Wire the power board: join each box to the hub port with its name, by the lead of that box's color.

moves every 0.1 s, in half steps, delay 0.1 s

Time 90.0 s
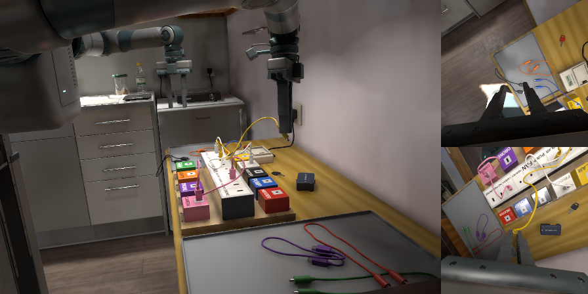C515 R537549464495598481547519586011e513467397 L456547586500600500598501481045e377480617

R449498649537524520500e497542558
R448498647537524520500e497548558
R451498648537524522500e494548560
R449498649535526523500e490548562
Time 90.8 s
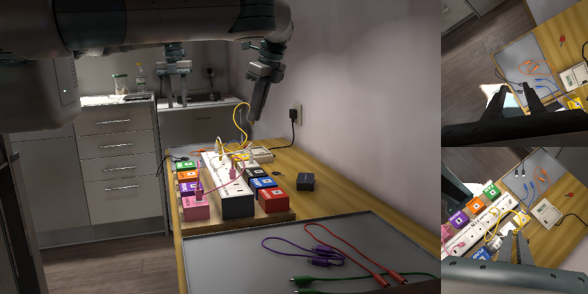C515 R521549513473593523568501574011e511481416 L456547586500600500598500481045e377480617

R477602563528520523500e487608513
R488620531523516519500
R493616509514510512500
R497600499509506507500
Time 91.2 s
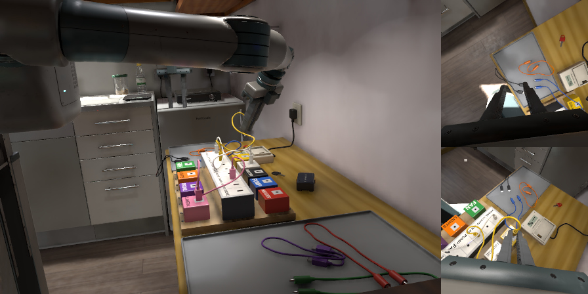C515 R517562526464584540575500566011e509496420 L456547586500600500598500481045e377480617

R497564499
hold
hold
hold
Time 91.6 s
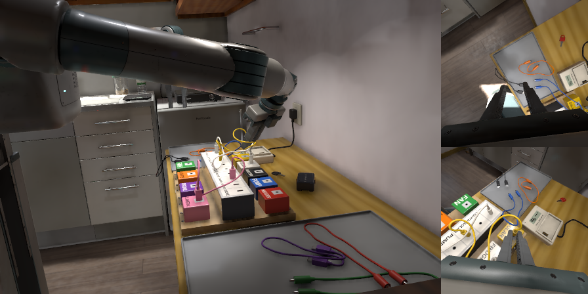C515 R517575527462581545577500564011e507507420 L456547586500600500598501481045e377480617

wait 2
R498498497
hold
R497496495
hold
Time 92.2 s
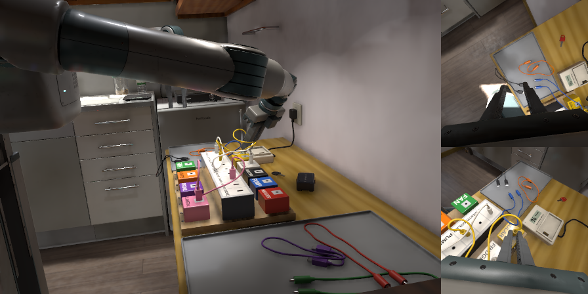C515 R517576527463581544577500564011e507507420 L456547586499600500598501481045e377480617

hold
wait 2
R499504498503500501500
R499512498
R499516498
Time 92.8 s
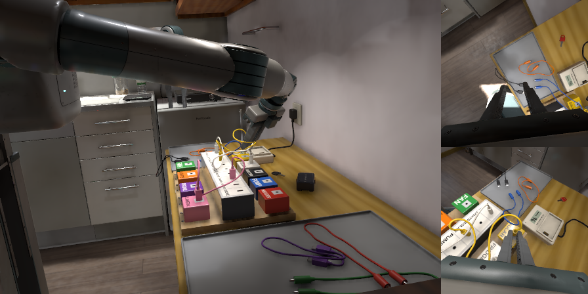C515 R517576527463581544577500564011e507507419 L456547586499600500598501481045e377480617

R499516498503500501500
R499514498
R498514497
R498512497
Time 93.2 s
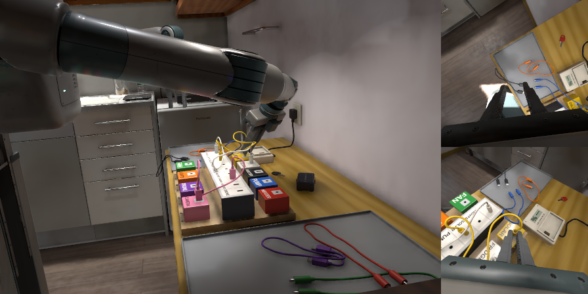C515 R517578527462580546577500564011e507509420 L456547586500600500598500481045e377480617

hold
hold
hold
R498510497
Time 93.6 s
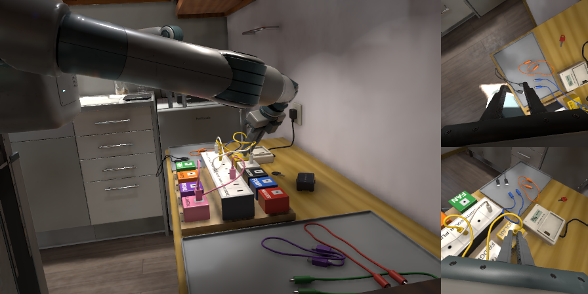C515 R517579527462580546577499564011e506510419 L456547586500600500598500481045e377480617

R498512497
R498514497
R498514497
R498514497
R498514497
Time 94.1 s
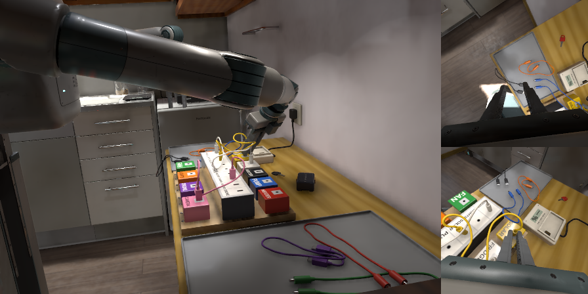C515 R517580527462580546577500564011e506511420 L456547586500600500598501481045e377480617

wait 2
R498504497
R498496497
Re503488505
hold
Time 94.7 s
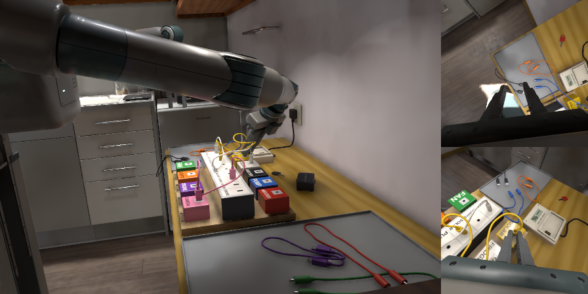C515 R517580527462580546577500564011e506511420 L456547586499600500598501481045e377480617

hold
hold
hold
R498496497500500500514
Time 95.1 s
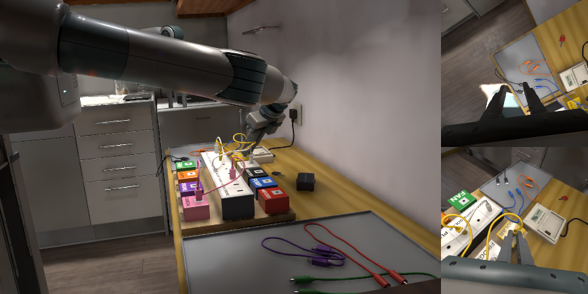C515 R517580527462580546577500564011e507510420 L456547586500600500598500481045e377481617

hold
R498496497
hold
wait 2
R508476486
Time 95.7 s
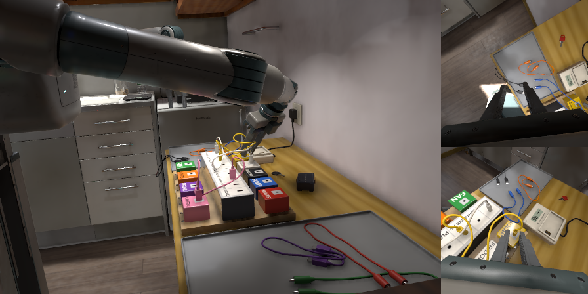C515 R517579527462580546577500564025e507509419 L456547586499600500598501481045e377480617

R519452473
R527422463497500499500
R527402463495500499500
R519384470489502497500e518416491
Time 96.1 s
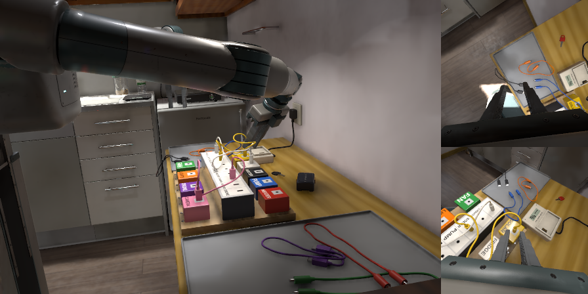C515 R520572523462581545577500564025e508506416 L456547586499600500598501481045e377480617

R515376470483502494500
R517396446473504490500
R526430410464506487503
R537474378459506485500e510428462
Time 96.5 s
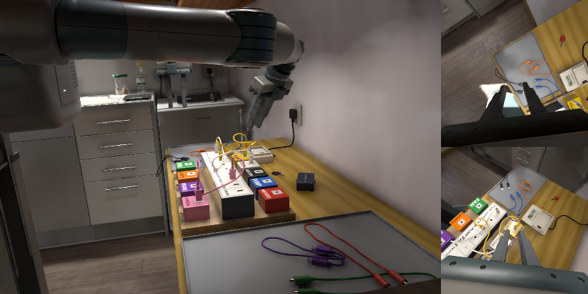C515 R523554517466586537578504563027e511492414 L456547586499600500598501481045e377480617

R542506360459506485500e509446457
R544528352459506485500e509462453
R544536352460508484503e506470452
R546536351459508482500e505474457
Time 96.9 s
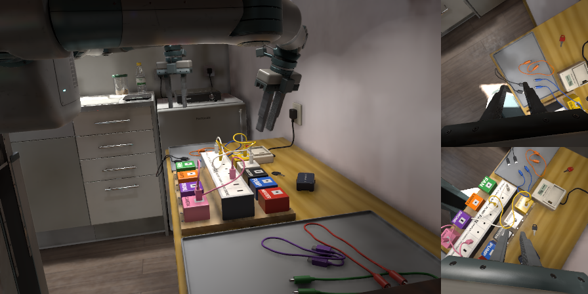C515 R530555495475595518581510558031e513482406 L456547586499600500598501481045e377480617

R544536352459508482500e502476457
R546536351461506481500e502478461
R545536349461506481504
R546536351461506481500
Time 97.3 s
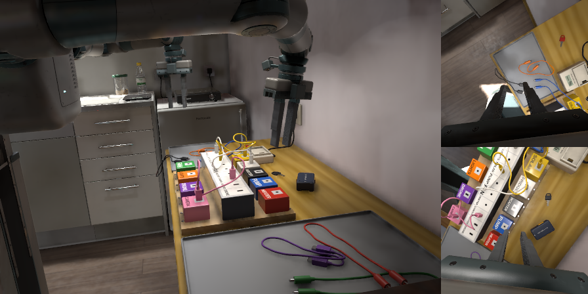C515 R538561472485599497585514552035e514477398 L456547586500600500598500481045e377481617

R543536351461508481500
R543536353461508481500e500494472
R544536352462508479503e500496472
R545536354462506479500e499500475
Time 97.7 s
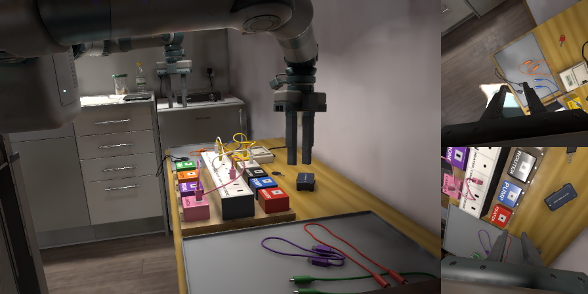C515 R546568445496597474589515544038e514475390 L456547586499600500598501481045e377480617

R545536354463506478500e499502475
R545534354463506478500
R545534354463506478503
R544534355463506478500
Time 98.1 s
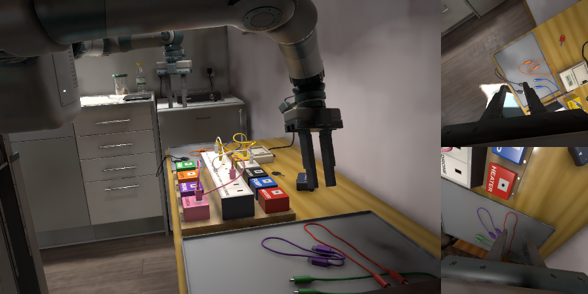C515 R553574425505590458591513539041e514475386 L456547586499600500598501481045e377480617

R544536355463506478500
R544536355465506477500e498550469 Le503500501
R544536355465506477504e495558464
R542534356465504477500e494566462
